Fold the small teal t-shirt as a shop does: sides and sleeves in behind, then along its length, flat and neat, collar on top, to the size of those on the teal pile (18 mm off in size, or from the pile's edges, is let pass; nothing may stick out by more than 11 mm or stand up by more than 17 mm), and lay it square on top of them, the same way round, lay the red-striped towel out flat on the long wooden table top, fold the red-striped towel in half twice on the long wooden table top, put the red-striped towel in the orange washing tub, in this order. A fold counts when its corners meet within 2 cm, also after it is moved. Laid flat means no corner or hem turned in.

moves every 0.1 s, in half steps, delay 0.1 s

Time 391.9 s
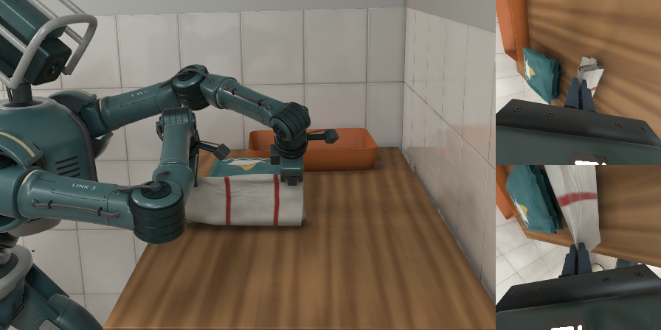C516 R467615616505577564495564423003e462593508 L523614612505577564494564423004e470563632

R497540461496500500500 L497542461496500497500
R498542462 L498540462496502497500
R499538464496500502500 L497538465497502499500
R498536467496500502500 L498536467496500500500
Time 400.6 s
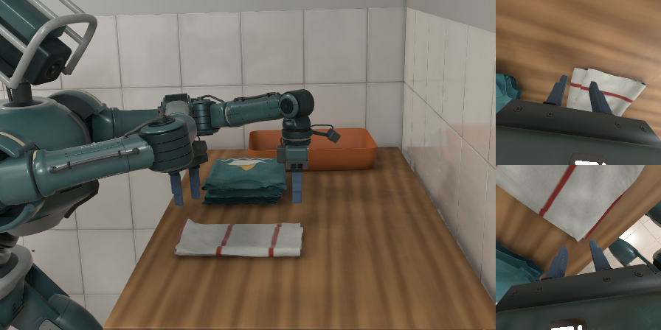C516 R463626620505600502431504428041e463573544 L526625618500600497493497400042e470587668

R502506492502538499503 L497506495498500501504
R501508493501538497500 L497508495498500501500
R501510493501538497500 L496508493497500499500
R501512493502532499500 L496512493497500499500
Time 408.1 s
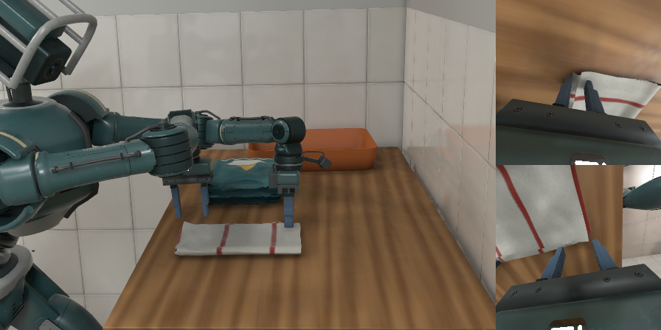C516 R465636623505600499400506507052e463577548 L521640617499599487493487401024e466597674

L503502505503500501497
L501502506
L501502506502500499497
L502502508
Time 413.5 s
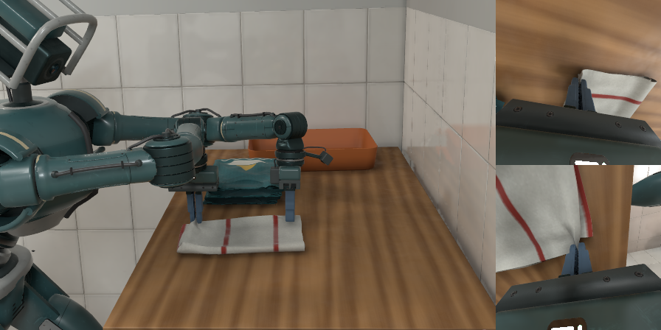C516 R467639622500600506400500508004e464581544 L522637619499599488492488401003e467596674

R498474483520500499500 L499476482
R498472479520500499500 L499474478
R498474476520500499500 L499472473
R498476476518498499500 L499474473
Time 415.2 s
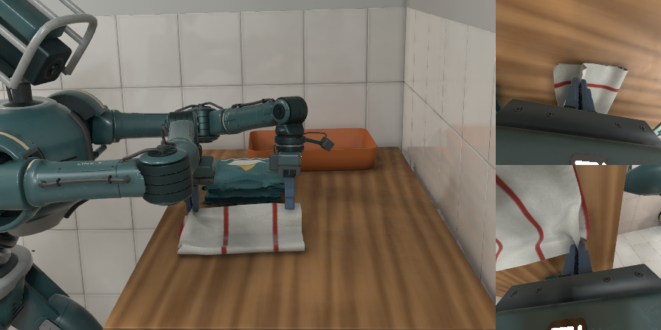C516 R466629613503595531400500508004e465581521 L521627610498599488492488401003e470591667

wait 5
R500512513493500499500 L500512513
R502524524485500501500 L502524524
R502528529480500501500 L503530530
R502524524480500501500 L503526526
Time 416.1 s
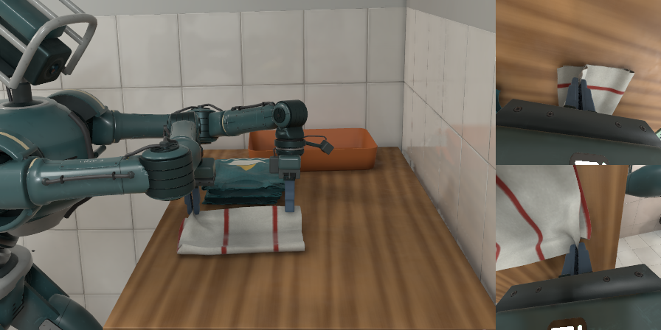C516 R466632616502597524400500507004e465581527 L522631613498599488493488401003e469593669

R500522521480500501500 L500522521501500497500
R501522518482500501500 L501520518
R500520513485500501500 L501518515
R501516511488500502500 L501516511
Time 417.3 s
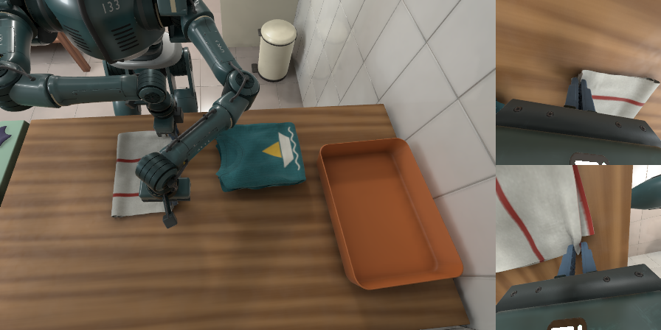C566 R448666353500600500492500600013e373606345 L453664298489599499401489493003e499622361

R504500501
R507500502
R509500501
R507500502
R504500501
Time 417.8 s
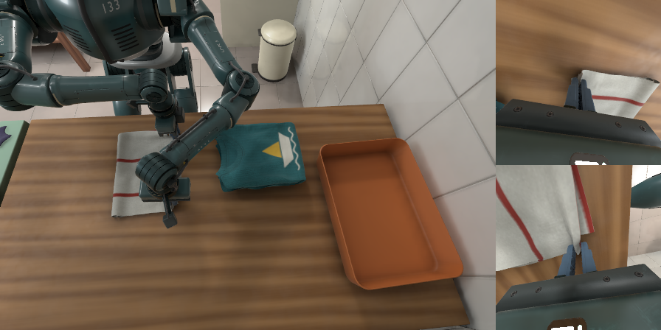C566 R449666353500600500492500600013e374606346 L453664298489599499401489493003e499622361

hold
hold
hold
R499500498498500501494 L500500500503500501500
R501500496498500501494 L499502498
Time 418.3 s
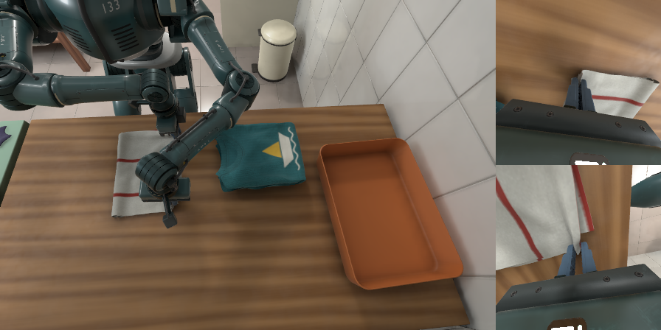C566 R450666353500600500492500600012e375606346 L453664298489599499401489493003e499622361

hold
R500500500500500500495
hold
R500498500 L500498500
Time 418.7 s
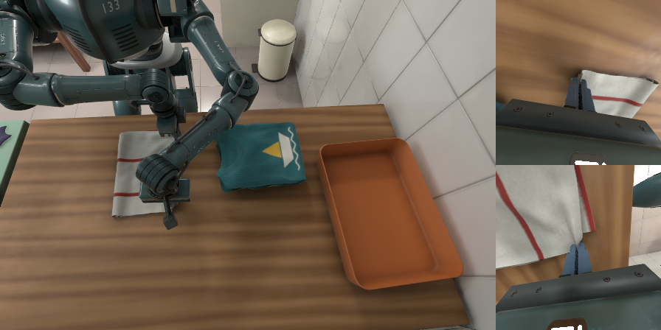C566 R450666353500600500492500600002e375605346 L453664297488599500401488492003e499622361

R497490499501500496500 L498490501
R494480500500500489500 L494482500
R489474500501500485500 L489478498
R485472499502500482500 L485476499
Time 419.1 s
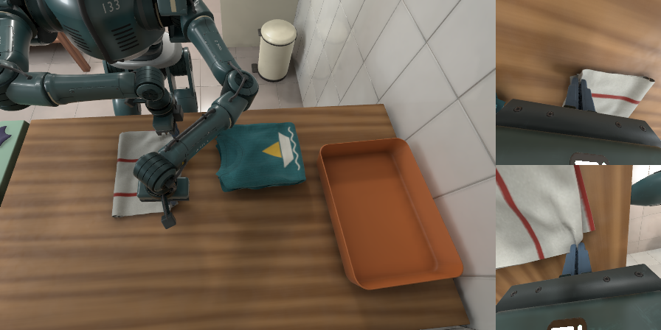C566 R449663353505600499492501600002e372605345 L452662297488599500401488492003e498621360

R480472499504500482500 L482474498
R478472499503500480500 L478472499
R477472500501500480500 L476472498
R474472499501500480500 L472474499e486480490
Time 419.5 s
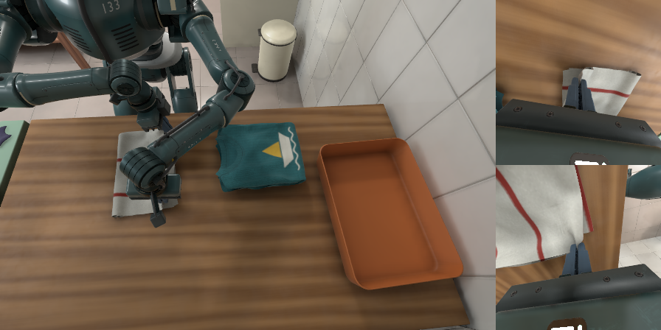C566 R445657352519598501493500600002e361604341 L448656297488599500401488493003e496619359

R472474499501498480500 L472474499
R470476500502500482500 L470474500
R470478500503500484500 L470478500
R474478499502500487500 L474480499
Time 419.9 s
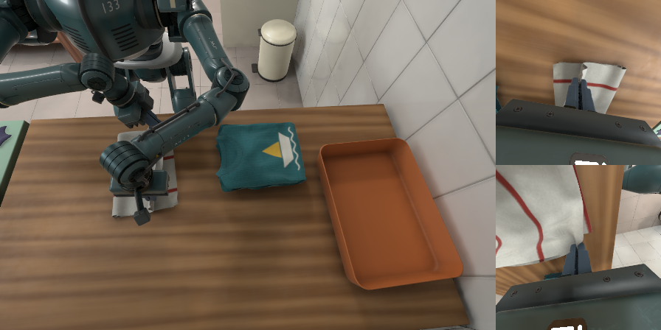C566 R439651352533595502493501600002e348604340 L442651297488599500401488492003e493615356

R485486499 L485486499
R496496499501500497500
hold
hold
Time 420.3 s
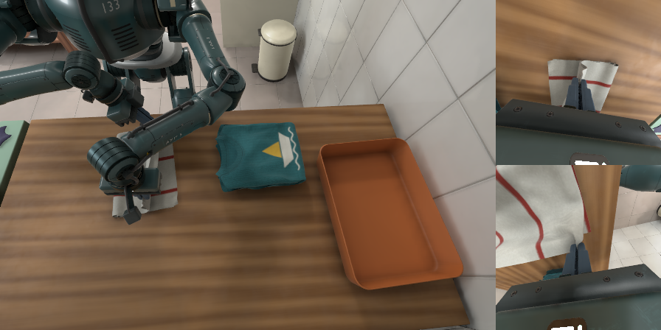C566 R436649352537593503492500600002e342605339 L440648297488599500401488492003e490614355

hold
R492490501499500498500 L493492498
R485480499 L485480499498500501500
R476472498501500496500 L478470497496500501500
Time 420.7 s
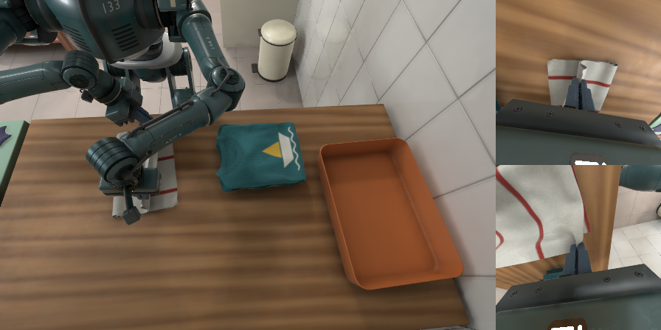C566 R435648352538592502492501600002e341605339 L439647297488599500401488492003e490613355

R476470498502500493500 L478468497496500501500
R471466497502500493500 L473466497497500503500
R470464498500500494500 L470466498495500504500
R468464499502500493500 L469466496495500504500
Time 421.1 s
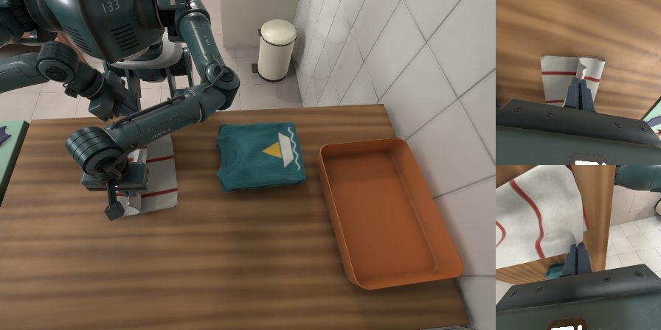C566 R429641352542591503492500600002e334604340 L433640297486599497401486493003e487610353

R465464498501500491500 L466464495495500504500
R463468496501500491500 L464468494494500502500
R462470495501500491500 L462470495494500502500
R459476493501500491500 L459474493495500504500
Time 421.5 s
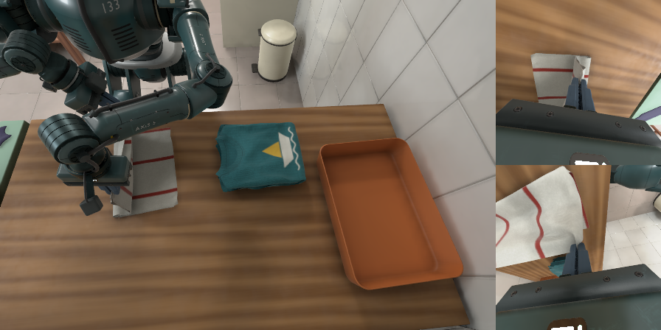C566 R422634351548588503493501600002e324603342 L426633296484599494402484493003e482607352

R459480491501500491500 L459480491495500504500
R459486491502500493500 L459486491495500504500
R459490491502498493500 L457488492495502504500
R459492491 L457492492495502504500
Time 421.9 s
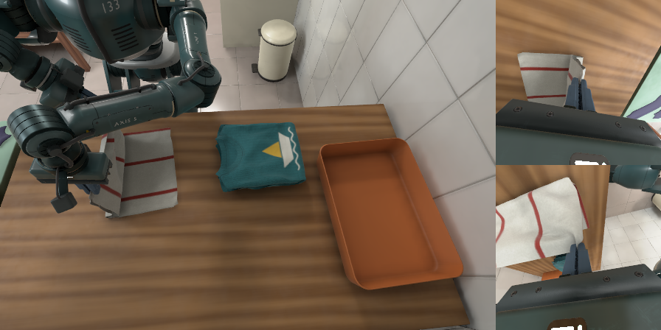C566 R413630349553585504493500600002e313605346 L417629294482598490402481494003e476605350

R460494489501500496500 L457492492495500504500
R462494490 L459494491495500504500
R462496490501500497500 L459494491495500504500
R465498491501500497500 L461496491495500504500
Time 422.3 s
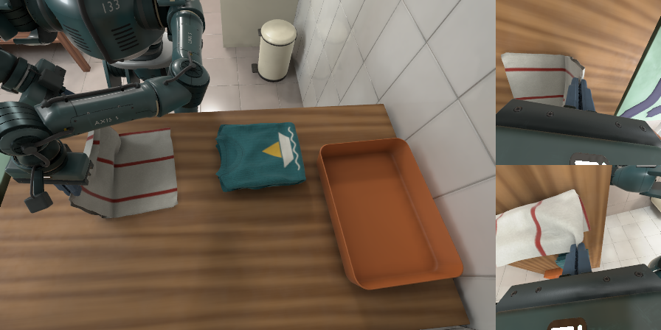C566 R405629347556583504492500600002e304607350 L408628293479597487402478495003e470603349

R467498491501500496500 L461496493e475492501
R469498492 L466498493497500503500e476490498
R472498493499500498500 L470498494497502503500
R476498494499500498500 L475500494497502503500
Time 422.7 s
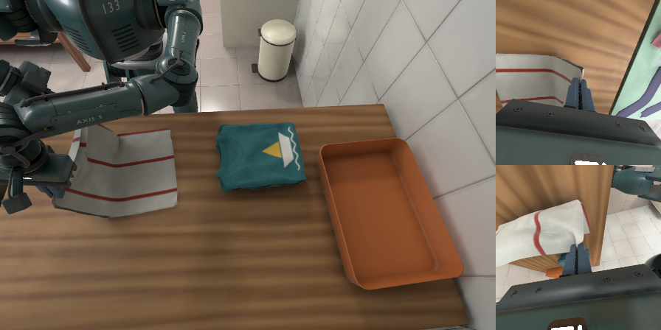C566 R398628345558582504492500600002e297609355 L400627291477596485403476496003e464602348

R479500495 L476500494497500503500
R486500497 L484500497
hold
hold
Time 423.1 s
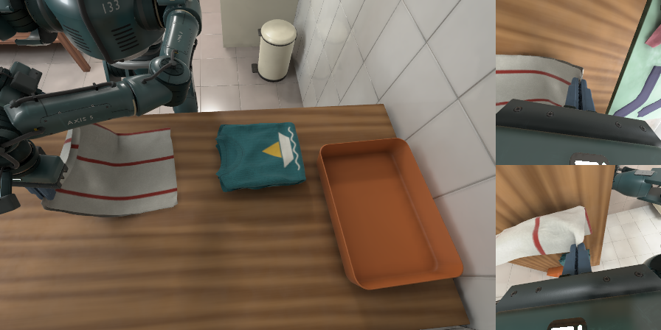C566 R394628344558581504492500600002e294610358 L396627290476596484403475497003e460602348

L502500499
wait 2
R497500499 L497500499
R496500499501500497500 L493500498
R493502498 L489500498
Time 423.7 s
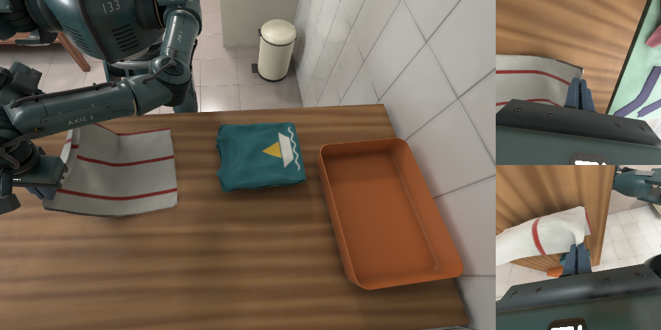C566 R394628344558581504492500600002e294610358 L396627290475596484403475497003e460602348

R493502498 L486500497
R493502498 L486500497
R493502498 L486500497499500498500
R493502498 L489500498
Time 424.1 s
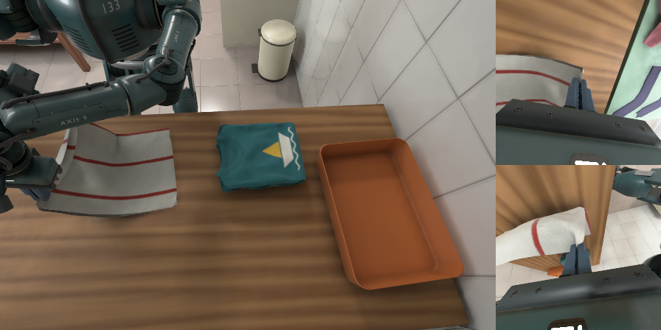C566 R392629344559581505492500600002e292611359 L394627290476596484403475497003e457601348

R493500498 L489500498
hold
R500500500
hold
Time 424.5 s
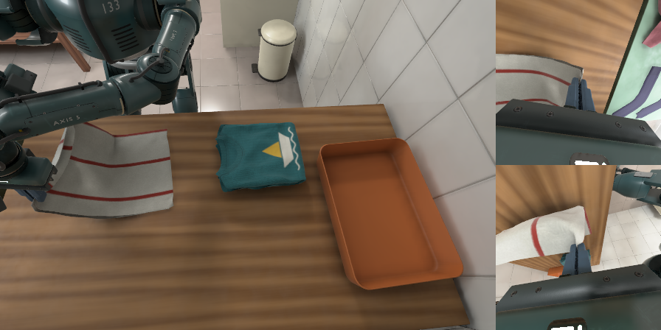C566 R391629344559581505492500600002e291611360 L392627289476596483403476497003e455600348

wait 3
R509496501 L510498503
R517492505 L518494504502500499500
R524490506501500502500 L527492505
R526492508e523486481 L530490506502500499500
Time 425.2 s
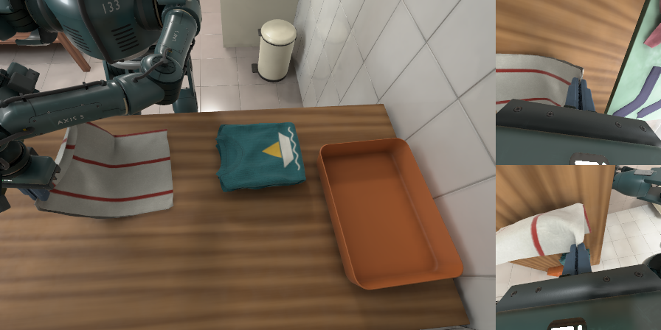C566 R394628344559581505492500600002e293611358 L394627290477596484403476496003e456600348

R528492507e524484483 L531494508503500497500
R530494506 L532496507503500497500
R532496507501502502500 L535496509503500497500
R537496508 L539496507503500497500
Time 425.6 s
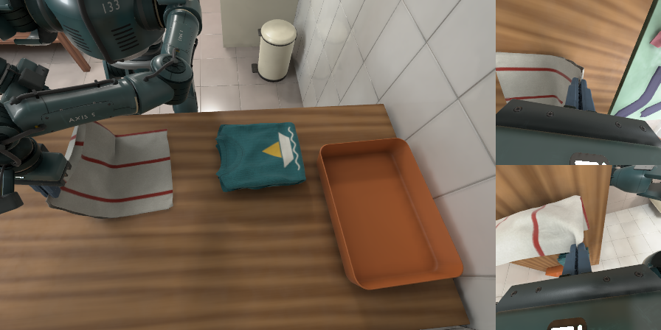C566 R400626346558581505492500600002e298608355 L401625291479597485403478496003e461600348

R538498510499500503500 L539500509505500496500
R537504508499500503500 L539504509505498496500
R539512509499500504500 L542512510505496496500
R539520509498500507500 L542520510508496497500
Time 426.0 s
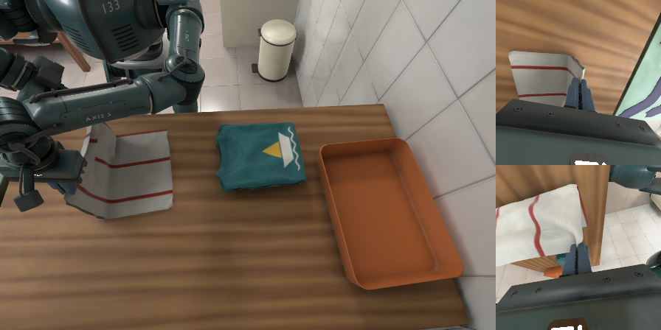C566 R408627347556582504493500600002e305606350 L409625293481598488402480494003e468601349

R539528509499500509500 L541530509508496497500e534512505
R539532507499500509500 L541534509507496495500
R537534508499500509500 L539534509507496495500
R535532509499500509500 L535532509507498495500
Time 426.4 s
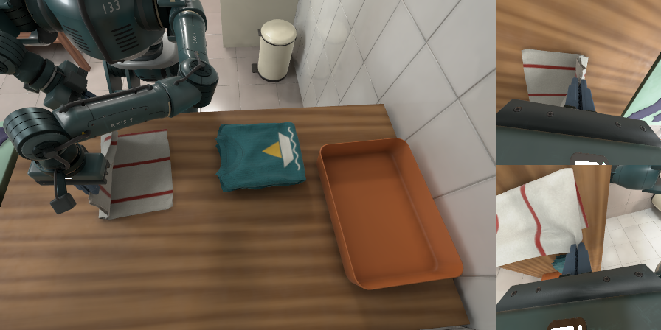C566 R416633349551586504493500600002e315605345 L418632295484598492402483490003e475604350

R532532507499500509500 L532532507
R532532506499500509500 L532530506504500499500
R530530506499500509500 L532528506504498499500
R527528505499500509500 L527528505504498499500
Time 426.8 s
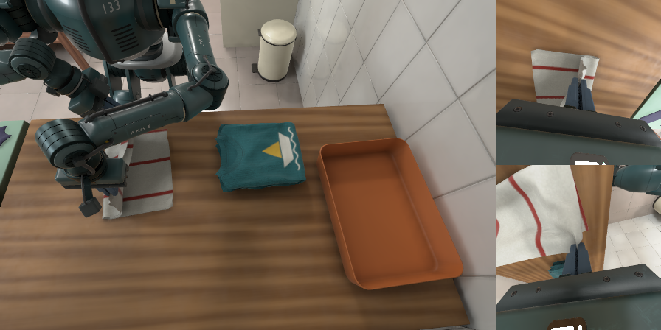C566 R423639351545589503492500600002e324605342 L425638296486599496402485489003e480608351

R525526506501500508500 L525528506503500497500
R523524505501500508500 L523526505
R518524504498500507500 L520522503504500499500
R516522503498500507500 L516522503
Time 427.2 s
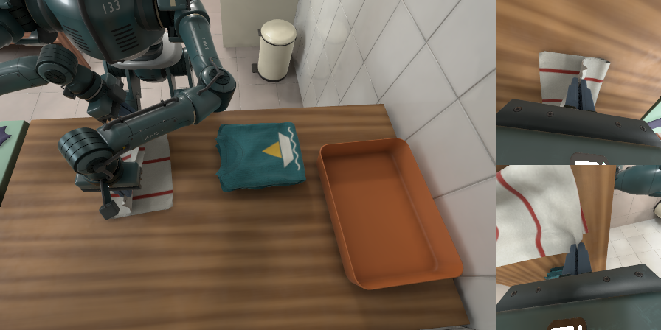C566 R428645352539592503492500600002e332605340 L430644297487599498401487489003e484611353

R515520501 L514520503502500499500
R513518502499500504500 L511516502
R507510502 L507508502
L503504501502500499500
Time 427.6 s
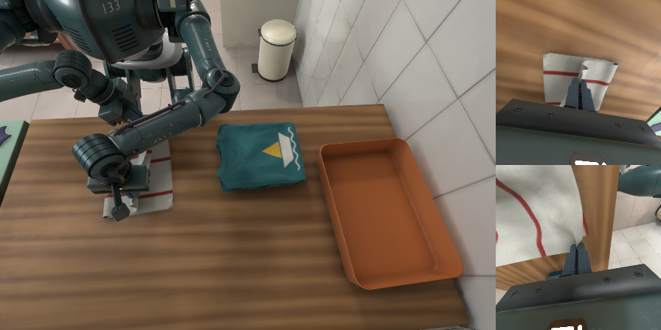C566 R431649352536593503492500600002e337606340 L433648298488599499401488489003e487614354

L500500500
hold
hold
hold
R507504502501500504500 L508504499
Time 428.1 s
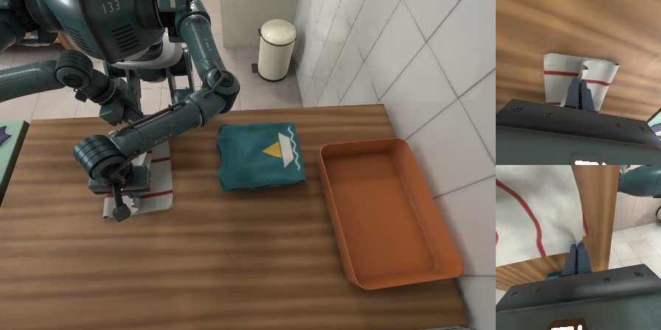C566 R431649352536593502492500600002e338606340 L433648298488599500401488489003e487614354

R515508501501500508500 L515508501
R522512501500500511500 L522512503
R522516501498500511500 L524514502
R522520501498500513500 L524518502497500499500
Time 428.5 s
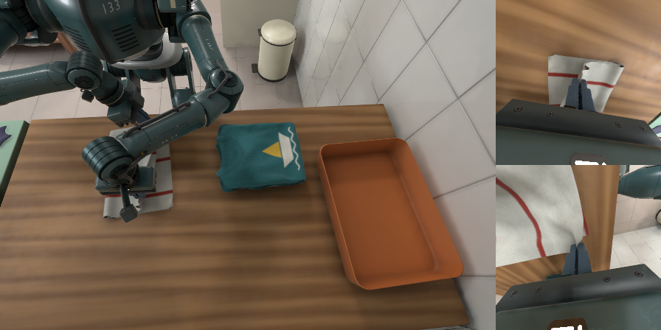C566 R435651353530595503492500600002e343605339 L437650298488599500401488488003e489615354

R522522501499500515500 L524520502
R520526501499500520500 L522526503
R518530502497502522500 L518532504
R515532501499502520500 L514532503
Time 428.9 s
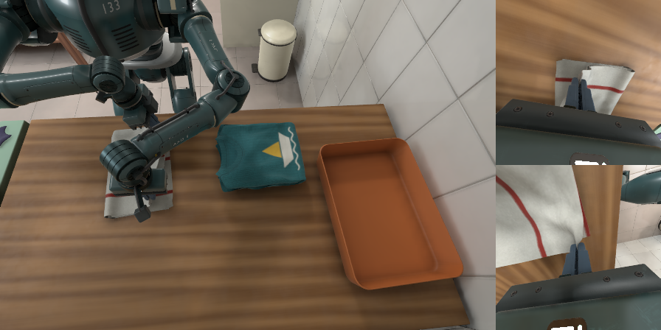C566 R439656353518598502492500600002e353604340 L442655299488599499401488489003e493617357

R513530500498500518500 L513530502
R508526499499500515500 L509526501
R507522502498500513500 L506522500
R503518501500500511500 L504518501
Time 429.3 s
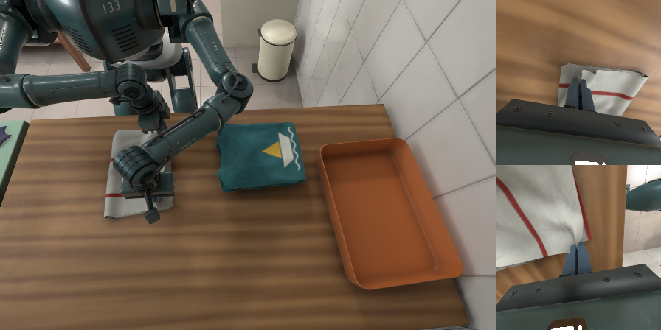C566 R441662353505600501493500600002e363604342 L444661299488599499401488489003e495621358

R503514501499500509500 L503514501
R500508500 L500508500
hold
L500500500
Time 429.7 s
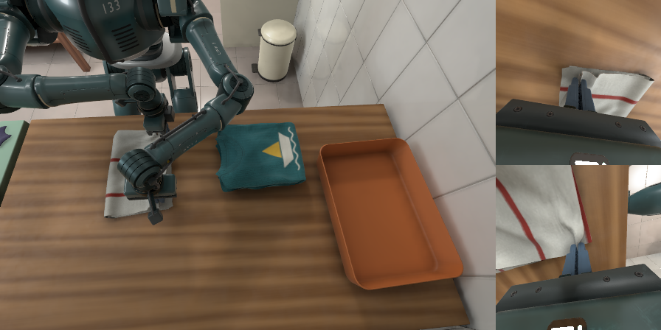C566 R442665353500600500493500600002e367605343 L444663299488599499401488489003e496622359

hold
hold
R501502504500498500511 L505500502502498499510
R501502508500498500520 L510500503502498499519e508492504
R500500513 L511498502
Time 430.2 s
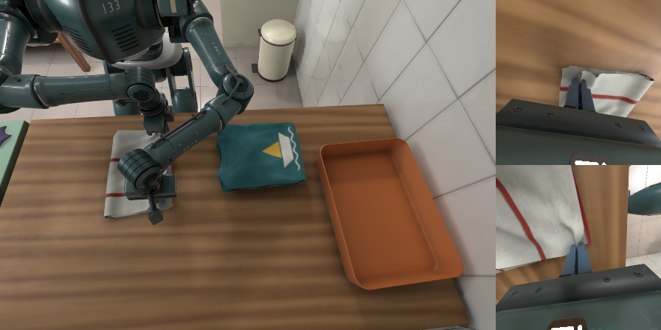C566 R442665353500600500493500600006e367605343 L445663299489599499401489488006e496622359

R500498511500500500516 L511496500500500500516
R500498511 L511496500
R500498511501500502509 L511496502500500500509
R500496511 L511496502
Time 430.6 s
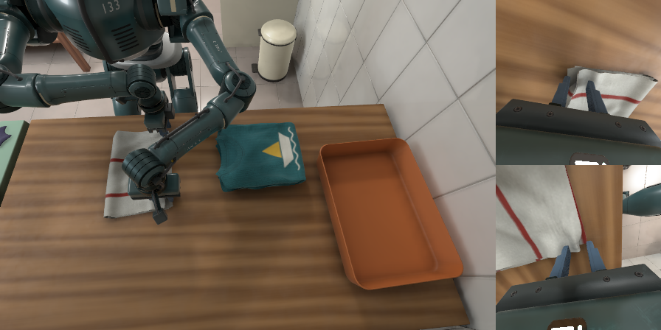C566 R442665355500600500492500600031e368605343 L447663299489599499401489488031e497621360

R500496511502500499506 L511496500500500500506
R499494509 L509494501
R498492507 L507490502
R499486504 L503486501
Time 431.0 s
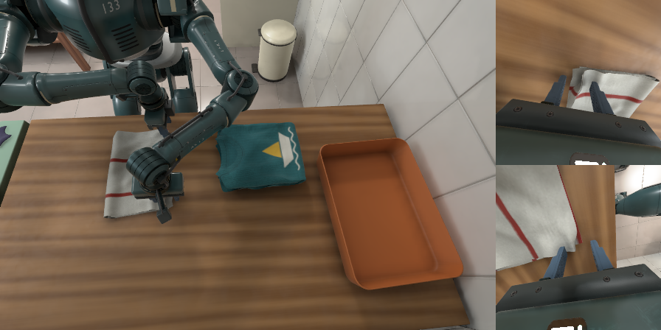C566 R441664358500600501492499600046e368604343 L449662300489599499401489488046e499621360

R501484502 L500482500
R500488500
L500496500
hold
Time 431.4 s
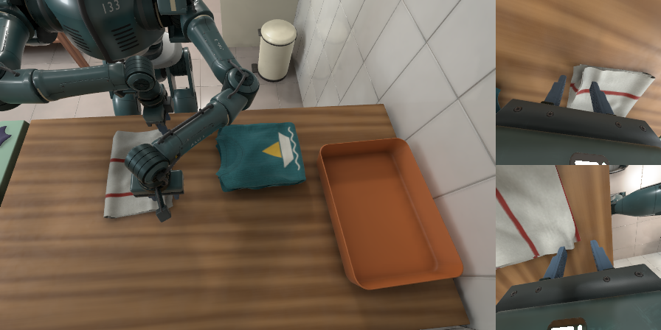C566 R441661358500600501492499600046e368603343 L450659300489599499401489488046e499619360

hold
R499496498498496501500
R501490497498490501500
R502486499500486500500
R502486499500484500500
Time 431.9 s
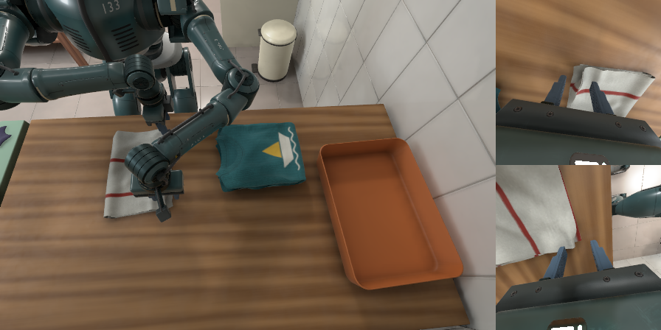C566 R441660358500600500489500599046e368602344 L450659300489599499401489488046e499619360

R501486497500482500500
R503486497500482500503
R503488497500480500500
R503488497500478500500
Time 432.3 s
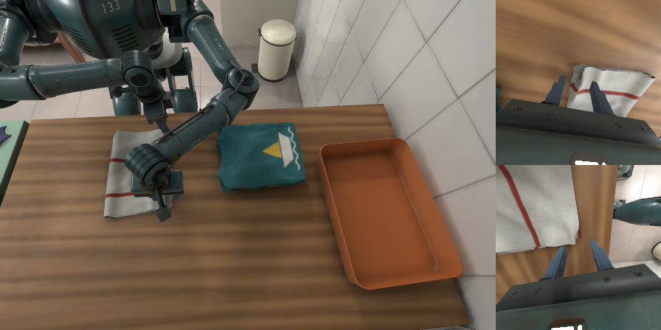C566 R442657358500600500476500597046e368601344 L450659300489599499401489488046e499619360

R502490495500474500500
R502492495499470498500
R504494494499464498500
R504494494500462500500
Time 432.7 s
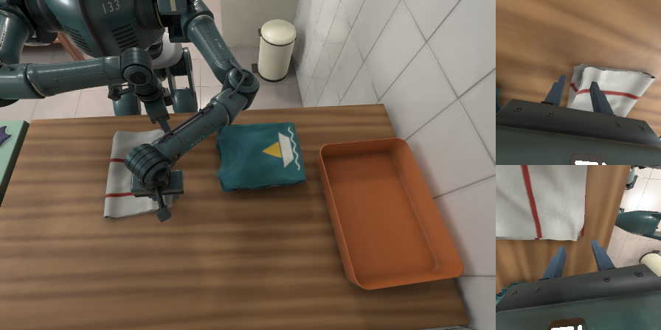C566 R442655357500600500459500591049e368600344 L450659300489599499401489488046e499619360

R504494494498464501503
R504494494500464500500
R504494494500462500500
R504496494500460500500
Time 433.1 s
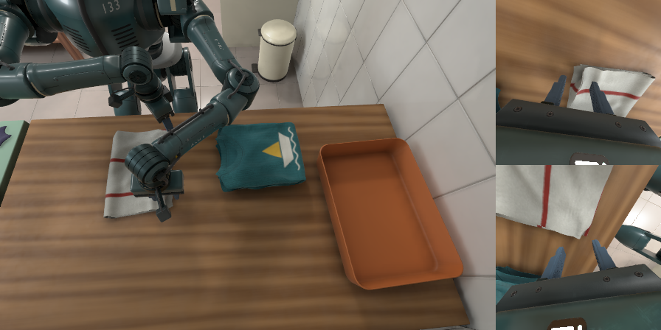C566 R443653355500600500435501576052e369600344 L450659300489599499401489488046e499619360

R504496494500460500500
R504496494500462500500
R504496492500464500500
R504496492500464500503
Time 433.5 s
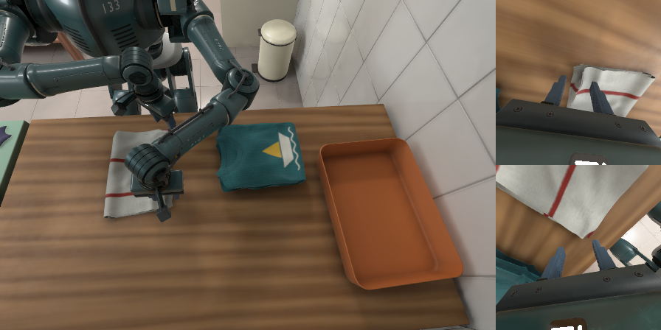C566 R444652354500600500416500555052e370601344 L450659300489599499401489488046e499619360

R504496492500464500500
R504498494500466500504
R504498494500468500500
R504498494500468500500
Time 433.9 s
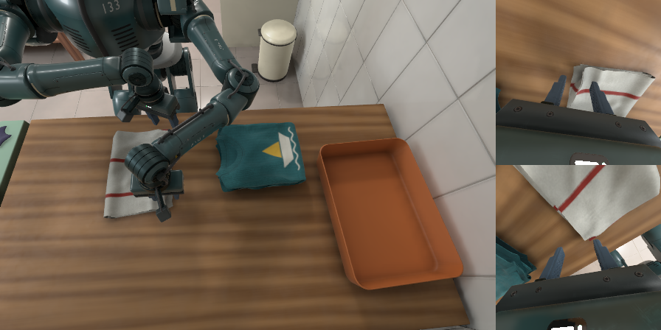C566 R445652353501600500405501531056e370601344 L450659300489599499401489488046e499619360

R504498492500470500500
R504500492500472500500
R504500494500476500500
R503500497500476500500
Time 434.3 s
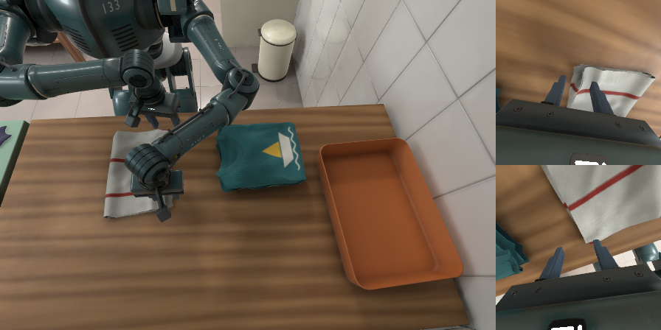C566 R446651351501600500400501509056e371601345 L450659300489599499401489488046e499619360

R503500497500480500500
R502500495500482500500
hold
hold
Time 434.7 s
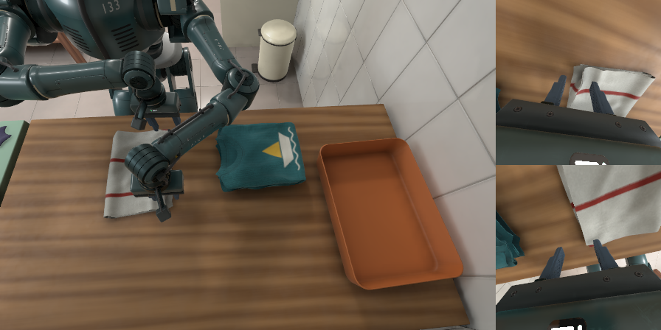C566 R447651350501600500400501494056e371601345 L450659300489599499401489488046e499619360

hold
hold
R493506505500500500491 L497502497500502494493
R486512507500500500482 L493506492502502487485
R482516509 L490512489501500485500
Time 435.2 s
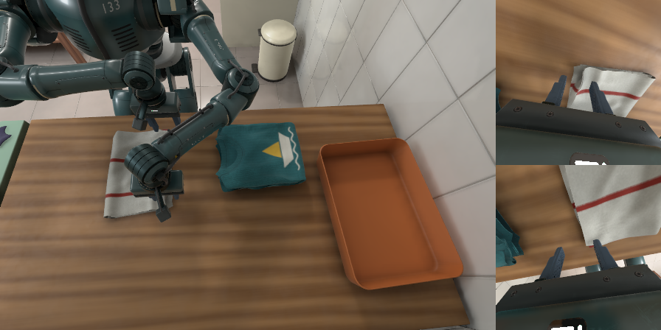C566 R446652350501600500400501493051e371601345 L450659300490600499401490488040e498619360

R483516506498500501487 L490514491502500487496
R486516507 L494516494501500491500
R487516507500500500492 L495514498501500496497
R489516504 L498512501
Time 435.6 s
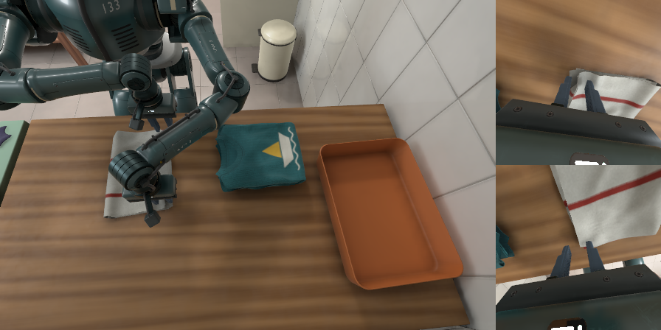C566 R443655352500600499400500492029e368603343 L448661298499600500401500488027e493618357

R491514503501500502493 L496508501
R492514503 L498504501
R495514504500498500495 L498502501498500501494
R494514502 L497500499
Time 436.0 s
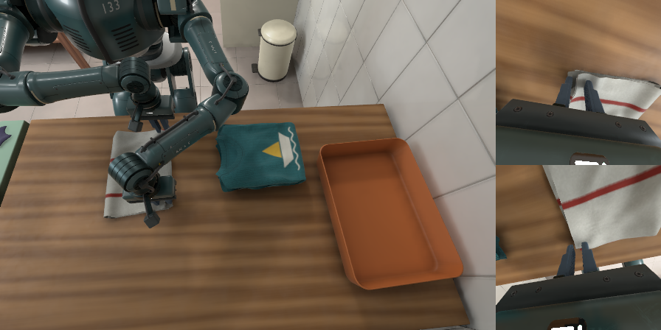C566 R441658353500600500400500493014e366604343 L447663298500600501401500488024e492619357

R496512501500500500500 L496500499500500500495
R496510501 L495496498
R498510501500500500491 L496494499500500500494
R498510501 L496492499500500500487
